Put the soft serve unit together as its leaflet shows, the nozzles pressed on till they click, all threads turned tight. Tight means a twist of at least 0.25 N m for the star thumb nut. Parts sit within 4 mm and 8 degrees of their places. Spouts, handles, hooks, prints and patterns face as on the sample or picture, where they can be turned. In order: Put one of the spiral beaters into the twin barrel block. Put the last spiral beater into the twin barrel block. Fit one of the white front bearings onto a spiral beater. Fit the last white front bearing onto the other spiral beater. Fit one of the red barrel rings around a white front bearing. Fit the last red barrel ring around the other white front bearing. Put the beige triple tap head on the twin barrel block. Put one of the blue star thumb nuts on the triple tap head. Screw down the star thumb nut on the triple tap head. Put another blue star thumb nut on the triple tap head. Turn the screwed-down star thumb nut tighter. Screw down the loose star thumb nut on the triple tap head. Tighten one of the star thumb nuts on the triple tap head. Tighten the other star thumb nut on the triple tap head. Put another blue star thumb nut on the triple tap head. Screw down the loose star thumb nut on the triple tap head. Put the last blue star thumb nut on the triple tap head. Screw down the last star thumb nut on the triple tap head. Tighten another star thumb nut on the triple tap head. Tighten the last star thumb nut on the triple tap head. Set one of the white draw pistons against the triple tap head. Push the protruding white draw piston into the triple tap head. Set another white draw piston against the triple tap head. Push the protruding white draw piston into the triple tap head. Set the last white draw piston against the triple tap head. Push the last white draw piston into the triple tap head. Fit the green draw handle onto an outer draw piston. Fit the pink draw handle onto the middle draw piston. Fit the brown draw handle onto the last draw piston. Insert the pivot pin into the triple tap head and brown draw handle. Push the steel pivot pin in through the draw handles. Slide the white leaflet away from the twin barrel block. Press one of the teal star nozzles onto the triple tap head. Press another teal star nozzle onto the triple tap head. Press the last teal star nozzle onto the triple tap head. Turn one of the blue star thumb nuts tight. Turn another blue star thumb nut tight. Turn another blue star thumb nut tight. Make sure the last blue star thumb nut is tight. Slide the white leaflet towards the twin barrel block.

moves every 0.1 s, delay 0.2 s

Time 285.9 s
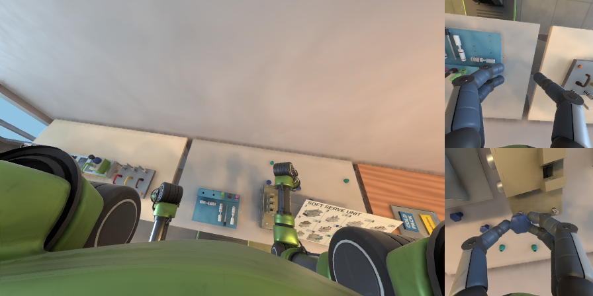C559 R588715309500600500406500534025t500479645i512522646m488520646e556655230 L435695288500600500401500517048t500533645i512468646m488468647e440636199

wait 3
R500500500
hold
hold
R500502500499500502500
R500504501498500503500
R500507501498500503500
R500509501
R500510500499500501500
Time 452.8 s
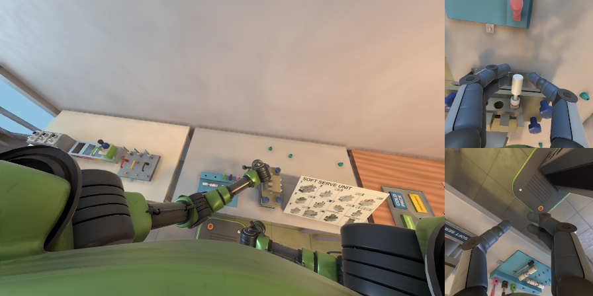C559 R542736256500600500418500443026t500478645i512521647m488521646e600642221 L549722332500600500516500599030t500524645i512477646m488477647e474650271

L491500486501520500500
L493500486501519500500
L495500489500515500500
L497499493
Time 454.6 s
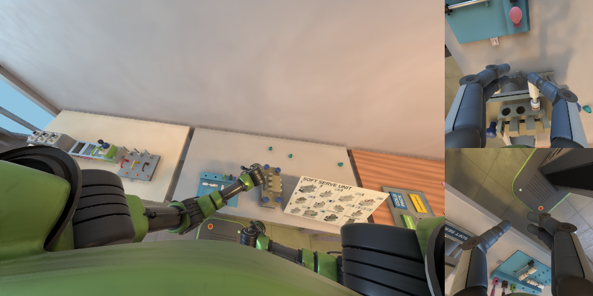C559 R542736256500600500418500443026t500478645i512521647m488521646e601642221 L547722327500600500541500591029t500523645i512477646m488477647e467652267

L513498497t500502501
L515498497
L516498497t500505501
L516498497
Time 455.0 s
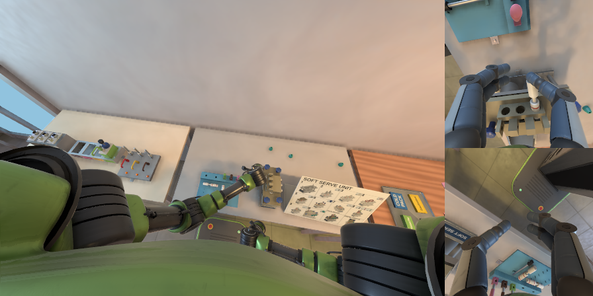C560 R543735256501600500418501443026t500478645i512521647m488521646e602642221 L549722326499600500541500591026t500521645i512477646m488477647e469652267

L515498496t500506502
L515498496t500506502
L515498497t500506502
L516498497t500506501
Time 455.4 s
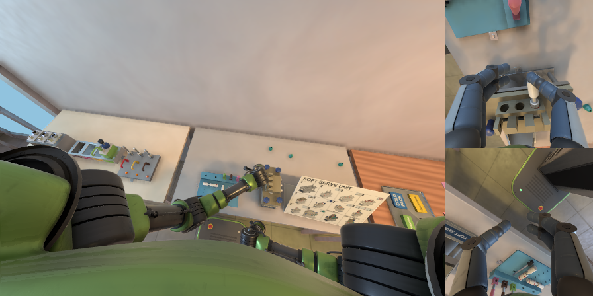C560 R543736256500600500418501443026t500478645i512521647m488521646e602642221 L552722326499600500541500591028t500522645i512477646m488477647e471651268

L516498497
L516498496
L516498496
L516498496t500505501
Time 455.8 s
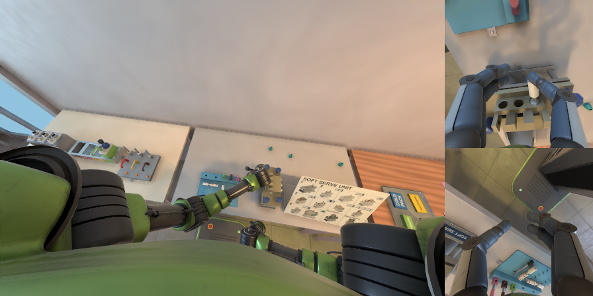C560 R543736256501600500418501443026t500478645i512521647m488521646e602642221 L554722325499600500541500591029t500524646i512477646m488477647e473651268

L515498496
L515498497
L515498497
L516498497
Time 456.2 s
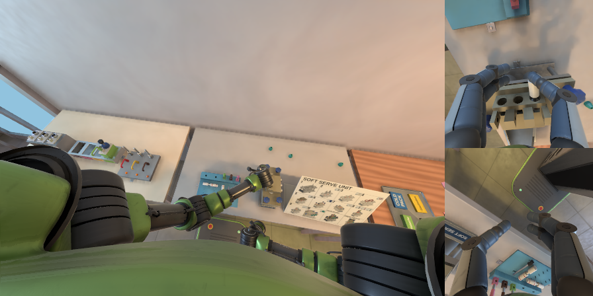C560 R543736256501600500418501443026t500478645i512521647m488521646e602642221 L557722325499600500541500591030t500524646i512477646m488477647e475650269

L515498497
L515497497
L516497496
L518498496
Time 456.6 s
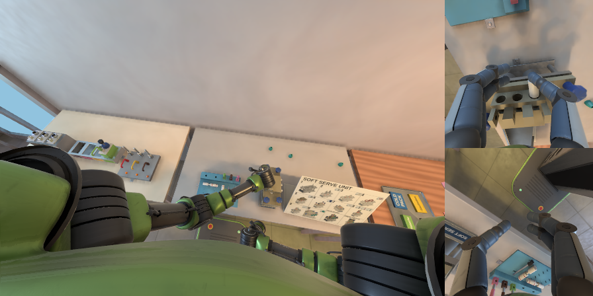C560 R543736256501600500418501443026t500478645i512521647m488521646e602642221 L559722325499600500540500591030t500524646i512477646m488477647e477649270

L517499496t500505500
L515499496
L513498496
hold
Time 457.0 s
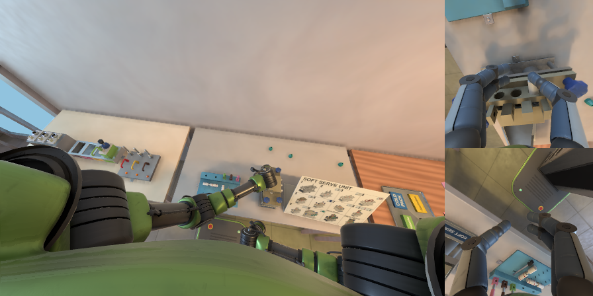C560 R543736256501600500418501443026t500478645i512521647m488521646e602642221 L561722324499600500540500591029t500524645i512477646m488477647e479649270

hold
Lt500506502
hold
L511498497
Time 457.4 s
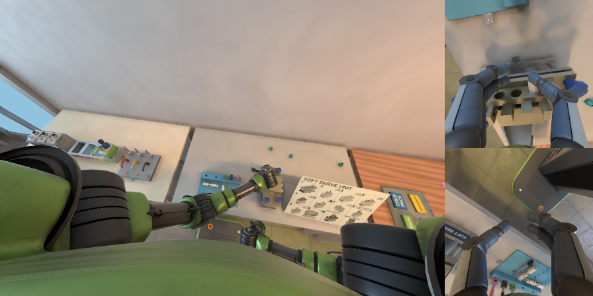C560 R543735256501600500418501443026t500478645i512521647m488521646e602642221 L562722324499600500540500592029t500524645i512477646m488477647e480648270

L505498498
L495498500t500507502i500499500m500499500
L479498501500502499500
L461497502t500506501
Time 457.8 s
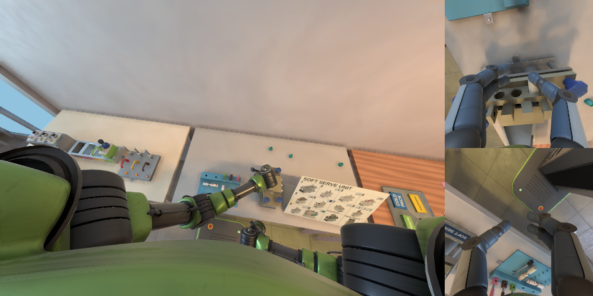C560 R543735256501600500418501443026t500478645i512521647m488521646e602642221 L561722324500600500540500592030t500525646i512477646m488477647e479649270

L439496499500498500500t500502500
L424494493500496500500t500496499
L415494488500495499500
L412496485500494500500t500495499
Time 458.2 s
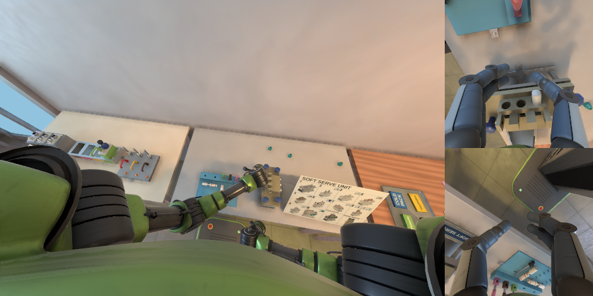C559 R542736256500600500418500443026t500478645i512521647m488521646e600642221 L547721325500600500540500592037t500530647i512476647m488477647e467652267

L413501486500494500500
L414507488500493501500
L415515494500493501500
L416521501500493501500
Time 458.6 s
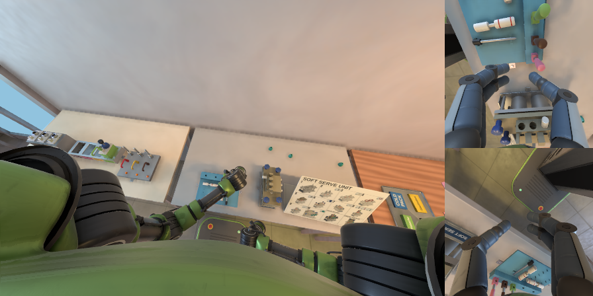C559 R543736256500600500418501443026t500478645i512521647m488521646e601642221 L521721321501600500534499594032t500525646i512476647m488477647e448655255

L417527508500493501500
L420531513501492500500
L425535515501492501500
L434536515501492501500
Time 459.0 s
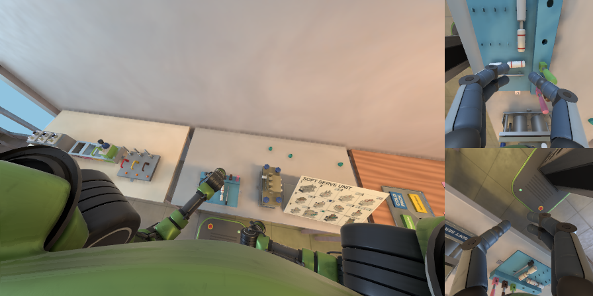C559 R542736256500600500418501443026t500478645i512521647m488521646e601642221 L494728322501600500527500596031t500525646i512476647m488477647e435653242

L452532512500494501500
L470526508500496501500
L485518504
L493511502
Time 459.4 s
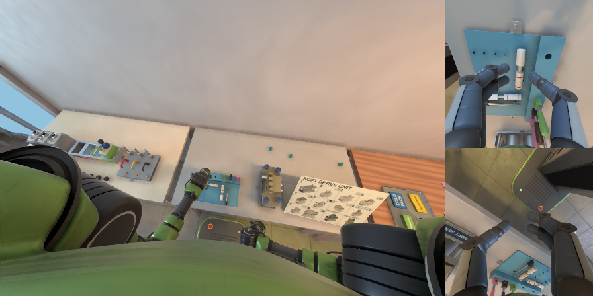C559 R542736256500600500418501443026t500478645i512521647m488521646e601642221 L474738327501600500519500598031t500525646i512476647m488477647e439652235

hold
hold
hold
hold
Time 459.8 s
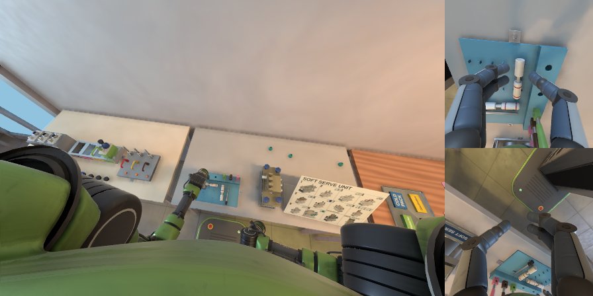C559 R542736256500600500418501443026t500478645i512521647m488521646e601642221 L471742328500600500518500598031t500525646i512476647m488477647e441653236

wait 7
L500504500500499500500
L500509500
L500516500
L500519499
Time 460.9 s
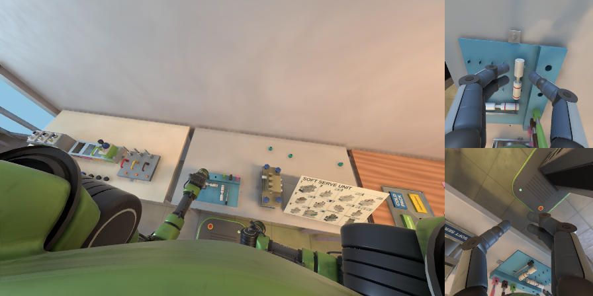C559 R542736256500600500418501443026t500478645i512521647m488521646e601642221 L472743328500600500517500598031t500525646i512476647m488477647e441653236

L500519499
L500516499
L500511500
L500506500t500502500
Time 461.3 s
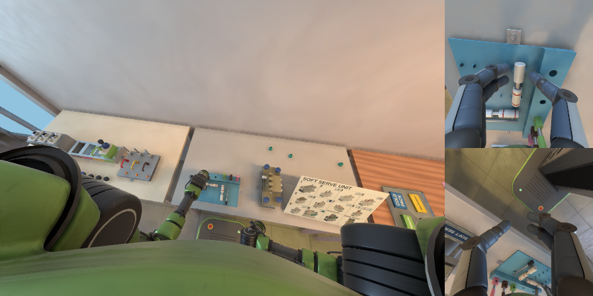C559 R542736256500600500418501443026t500478645i512521647m488521646e601642221 L472748328500600500517500599031t500524645i512476647m488477647e441653238

Lt500504501
Lt500502501i500504500m500505500
Li500505500m500506500
hold
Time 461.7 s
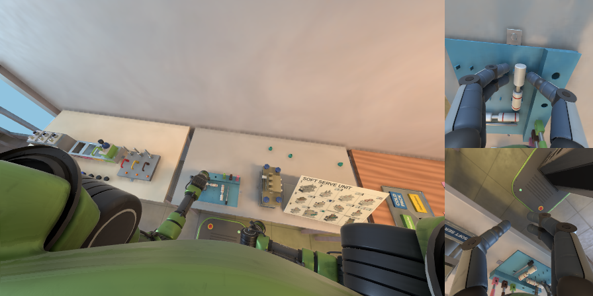C559 R542736257500600501418501443026t500478645i512521647m488521646e601642222 L472750328500600500517500599028t500521645i512476647m488477647e442653240

Li500505500m500506500
Li500505500m500506500
Li500505500m500506500
Li500505500m500506500
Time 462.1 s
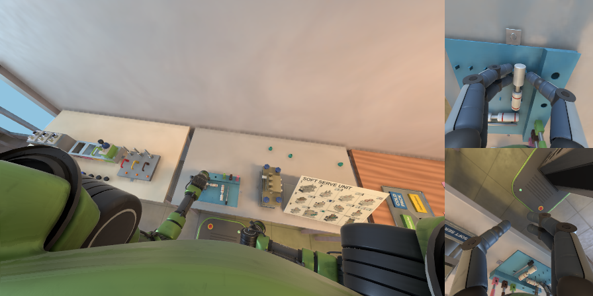C559 R542736256500600500418501443026t500478645i512521647m488521646e601642221 L472750328500600501517499599021t500520645i512482647m488483647e442653240

Lt500496499i500504499m500505498
Lt500483493i500513494m500514493
Lt500472486i500521490m500523488
Lt500469483i500524488m500526486
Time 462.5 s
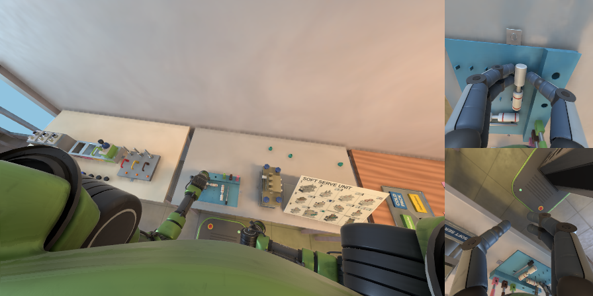C559 R542736256500600501418501443026t500478645i512521647m488521646e601642221 L472750328500600500517500599017t500520645i512485647m488487647e442653240

Lt500476487
Lt500476487
hold
hold
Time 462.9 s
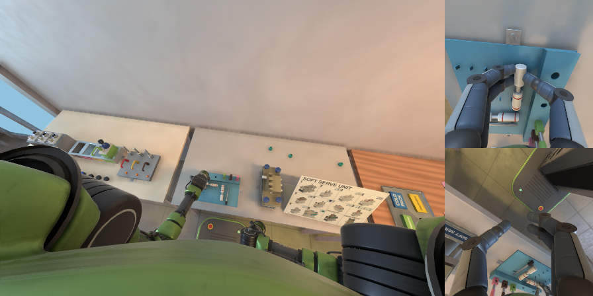C559 R542736256500600501418501443026t500478645i512521647m488521646e601642221 L472750328500600500517500598009t500513642i512488645m488488646e442653240

L500494500
L502485498
L513472495500499499500
L526462489501499499500t500476487i500520491m500523489
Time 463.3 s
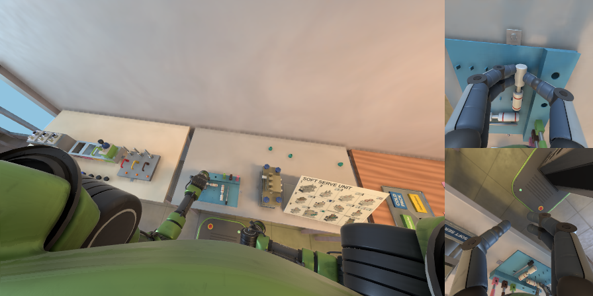C559 R542736256500600500418501443026t500478645i512521647m488521646e601642221 L472750328500600500517500599008t500514642i512489645m488489646e442653239

L545458484t500480490i500517492m500520491
L560459482501500499500t500483493i500514494m500517493
L571462486t500487495i500512495m500515494
L577466492t500491497i500509496m500512495
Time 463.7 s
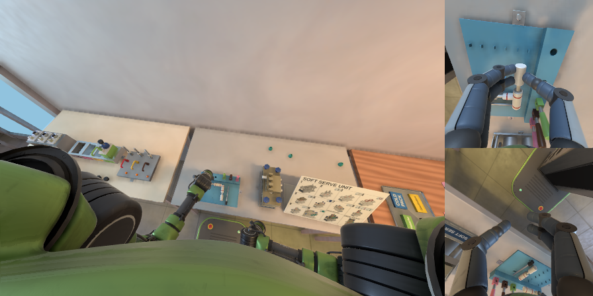C559 R542736256500600500418501443026t500478645i512521647m488521646e601642221 L481738325500600501517499599009t500514642i512488646m488488647e438652236

L581468499500501499500t500494499i500506498m500509497
L582470504499501499500t500498500i500502499m500505498
L582472508t500499500i500501500m500503499
L582476509
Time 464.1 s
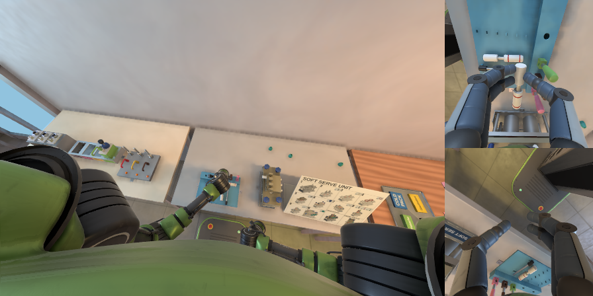C559 R542736256500600500418501443026t500478645i512521647m488521646e601642221 L505727322501600502517498598011t500516643i512488646m488488647e438654246

L580485507499500500500t500497499m500504499
L574494504499500501500i500502499
L558502501t500498500i500503499m500504499
L540505499499500500500t500498500i500504499m500504499
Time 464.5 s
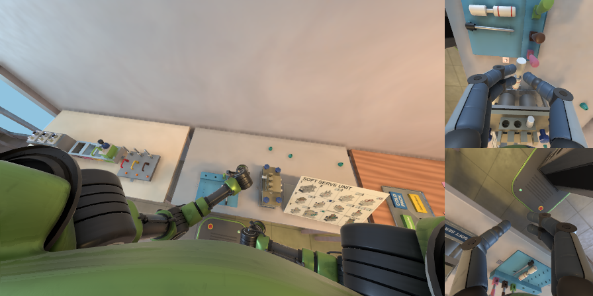C559 R542736256500600500418501443026t500478645i512521647m488521646e601642221 L531721325501600501517499598009t500515643i512488646m488490646e453655259

L521505498t500500502i500503501m500503501
Lt500500502m500503501
Lt500499502i500502501
Lt500497501i500504500m500502500
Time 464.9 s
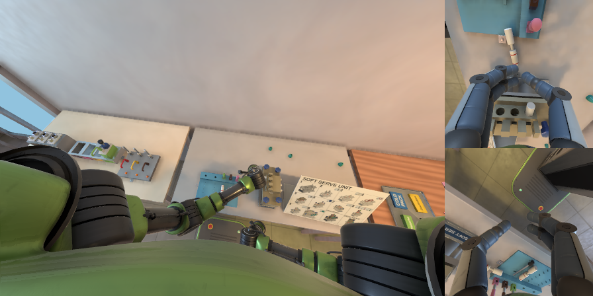C559 R542736256500600500418500443026t500478645i512521647m488521646e600642221 L544722324500600500517500598004t500513644i512491646m488494646e466653265

Lt500496500i500505500
Lt500495500
Lt500495500i500502500
Lt500495500
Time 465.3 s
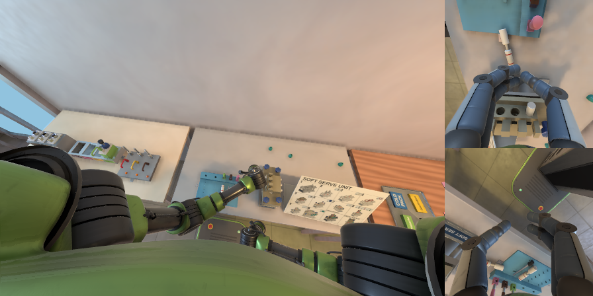C559 R542736256500600500418500443026t500478645i512521647m488521646e601642221 L545722324500600500517500598000t500511645i512495647m488496646e467652266

Lt500491495i500508496m500508496
Lt500479487i500518491m500518491
Lt500472480i500524486m500524486
Lt500479487i500518490m500518490
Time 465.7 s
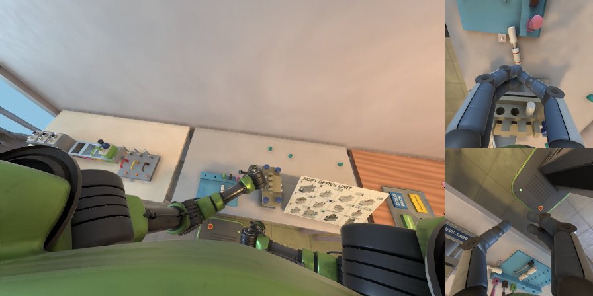C559 R542736256500600500418500443026t500478645i512521647m488521646e601642221 L545722324500600500517500598000t500505644i512497646m488497646e466652266

Lt500487493i500511494m500511494
Lt500496498i500505498m500505498
Lt500501500i500499500m500499500
Lt500506502i500496501m500496501
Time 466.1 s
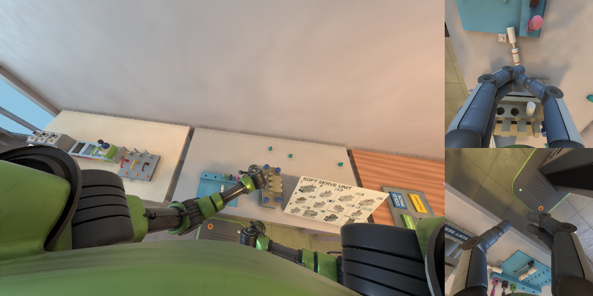C559 R542736256500600500418500443026t500478645i512521647m488521646e601642221 L545722324500600500517500598000t500501642i512501644m488501644e466652266

L499501499500499500500t500507502i500494502m500494502
L498505499500498500500t500515502i500486502m500486502
L498510498500496500500t500522503i500477502m500477502
L498515497500494500500t500521502i500478501m500478501
L498519497500493500500t500513501i500485500m500485500
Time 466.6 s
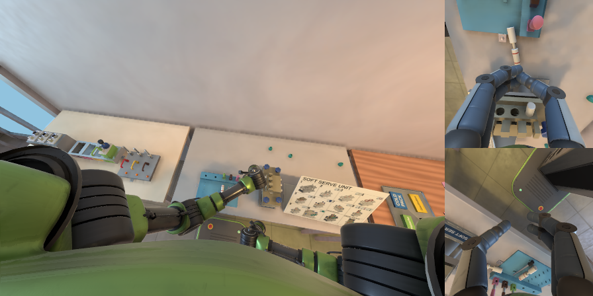C559 R542736256500600500418500443026t500478645i512521647m488521646e601642221 L545723324500600500517500599000t500507643i512495646m488495646e467652266

L498520497500493500500i500493500m500493500
L498521497500493500500t500501500m500498500
L497521497500492500500
L497521497500492500500
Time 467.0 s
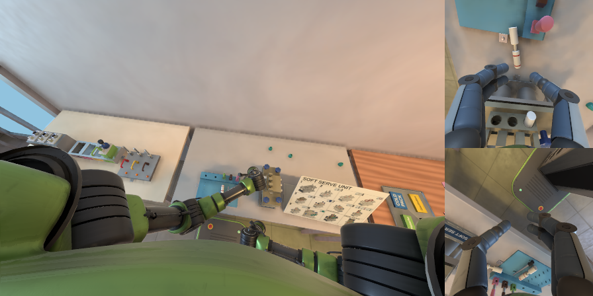C559 R542736256500600500418500443026t500478645i512521647m488521646e601642221 L544728324500600500510500600036t500527645i512474647m488474647e468652267

L497521497500492500500i500501500
L497520497500492500500t500499500m500501499
L497521497500492500500
L497519497500493500500
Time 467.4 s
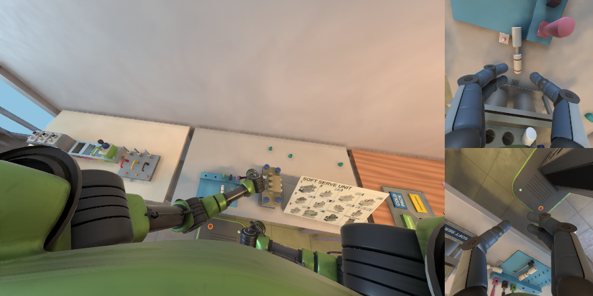C559 R542736256500600500418500443026t500478645i512521647m488521646e601642221 L544735323500600500501500600036t500527645i512474647m488474647e471651268

L498515498501494500500
L498510498
hold
L499502499
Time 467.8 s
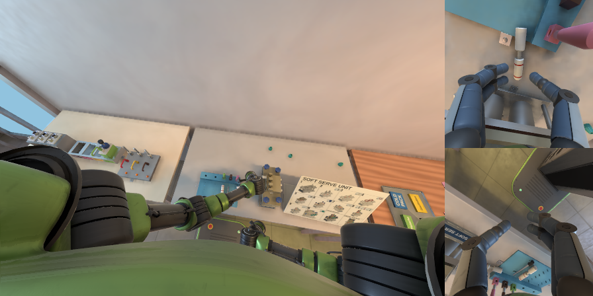C559 R542736256500600500418500443026t500478645i512521647m488521646e601642221 L543742322500600500493500600034t500526645i512475647m488475646e474650269

L499501499
hold
hold
hold
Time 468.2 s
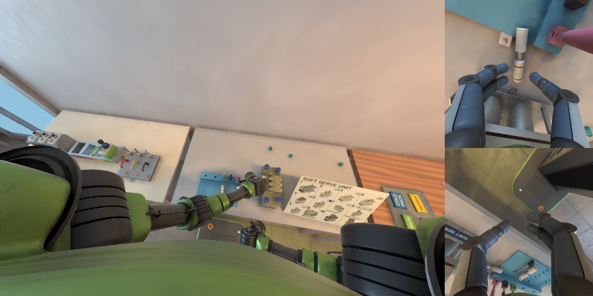C559 R542736256500600500418500443026t500478645i512521647m488521646e601642221 L543743322500600500491500600034t500526645i512475647m488475646e475650269

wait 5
L498499499
hold
hold
hold
L499504499i500501499
L499509499499500499500t500499500
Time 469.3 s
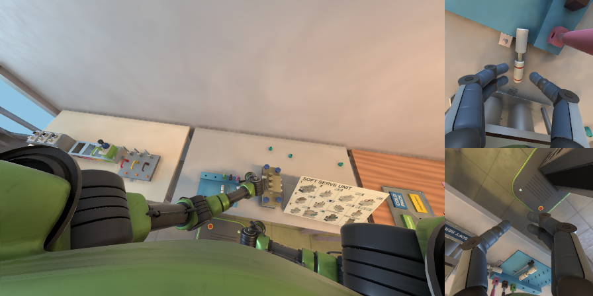C559 R542736256500600500418500443026t500478645i512521647m488521646e601642221 L543743322500600500491500600034t500526645i512475647m488475646e475650269

L500515499
L500518500
L500518500
L499516499
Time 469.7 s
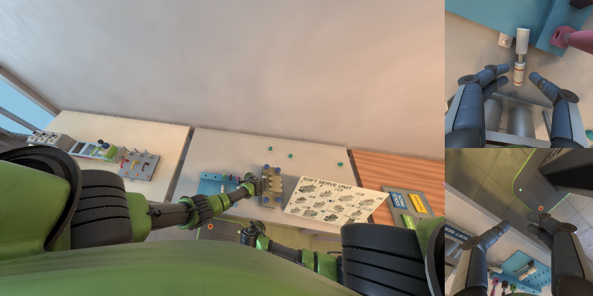C559 R542736256500600500418500443026t500478645i512521647m488521646e601642221 L543747322500600500491500600033t500526645i512476646m488475646e476649270

L499510499
hold
hold
Lt500496500i500503500m500503500
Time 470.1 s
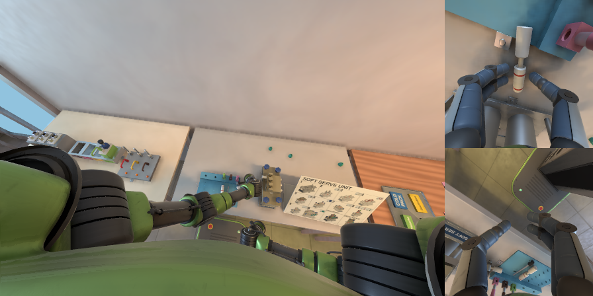C559 R542736256500600500418500443026t500478645i512521647m488521646e600642221 L543751322500600499491501600033t500526645i512476646m488475646e480648272

Li500504500m500504500
Lt500496500
Lt500496500i500504500m500504500
Lt500496500i500504500m500504500
Lt500496500
